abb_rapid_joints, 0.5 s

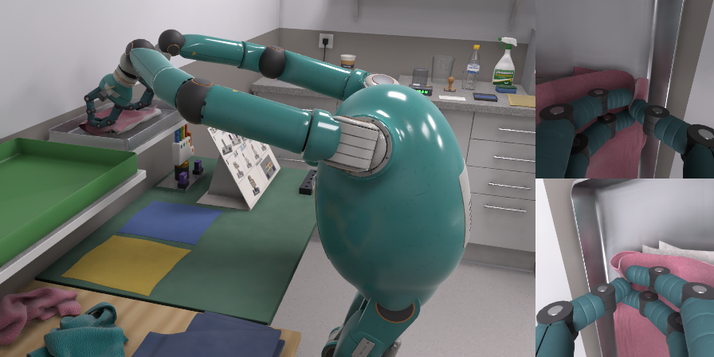R joints 110 31 -71 48 -109 71 42, 742 -77 368, 62 1 -79, -79 -2 -62, 0, tips 0 -3 141, 12 9 144, -12 2 145. L joints 109 37 -72 56 -109 73 46, 732 106 364, 61 1 -79, 79 2 61, 0, tips 0 12 142, 12 -2 142, -12 3 145. Torso joints 469. Base. Camera -131 1350 776, 27 -89 -36, -95 -31 3
T_ROB_R: MoveAbsJ [110.5,31.2,-71.3,47.7,-108.8,71.5,41.7], vmax, fine, tool0;
T_ROB_R: g_MoveTo 0.0;
T_ROB_R: Set_thumb [0.0,-3.3,141.3];
T_ROB_R: Set_index [11.5,9.1,143.7];
T_ROB_R: Set_middle [-11.5,1.9,145.1];
T_ROB_L: MoveAbsJ [108.9,37.1,-71.8,56.1,-109.3,72.8,46.3], vmax, fine, tool0;
T_ROB_L: g_MoveTo 0.0;
T_ROB_L: Set_thumb [0.0,12.4,142.3];
T_ROB_L: Set_index [11.5,-1.9,141.5];
T_ROB_L: Set_middle [-11.5,3.2,144.7];
Set_torso [469.1];
Set_base [0.0,0.0,0.0];

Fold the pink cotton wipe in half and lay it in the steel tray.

T_ROB_R: MoveAbsJ [110.5,31.6,-71.3,48.3,-108.8,71.7,41.9], vmax, fine, tool0;
T_ROB_R: Set_thumb [0.0,14.9,129.6];
T_ROB_R: Set_index [11.5,-5.2,137.2];
T_ROB_R: Set_middle [-11.5,-16.5,134.5];
T_ROB_L: MoveAbsJ [109.0,37.3,-71.8,56.5,-109.3,73.0,46.6], vmax, fine, tool0;
T_ROB_L: Set_thumb [0.0,-7.2,132.1];
T_ROB_L: Set_index [11.5,6.2,137.4];
T_ROB_L: Set_middle [-11.5,21.4,134.2];
Set_base [0.0,-0.1,0.0];
